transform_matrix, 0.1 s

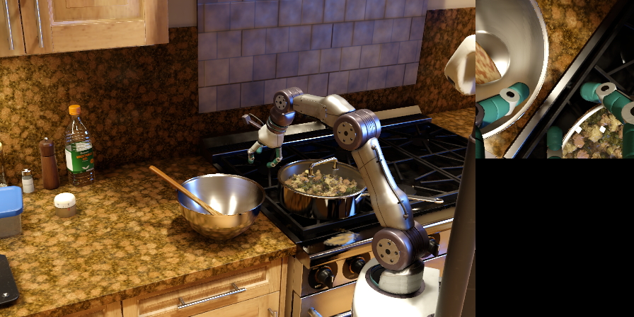R 490 -238 202, 39 -22 -89, -57 -82 -5, 50, tips 0 -32 123, 28 16 123, -27 16 123. Camera 57 1239 869, 30 -87 -40, -94 -33 2
matrix: 0.724 -0.567 0.392 0.490 -0.526 -0.822 -0.218 -0.238 0.446 -0.048 -0.894 0.202; gripper: 0.050; thumb: 0.000 -0.032 0.123; index: 0.028 0.016 0.123; middle: -0.027 0.016 0.123

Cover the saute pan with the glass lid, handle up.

matrix: 0.725 -0.568 0.390 0.482 -0.526 -0.822 -0.219 -0.235 0.445 -0.047 -0.894 0.237
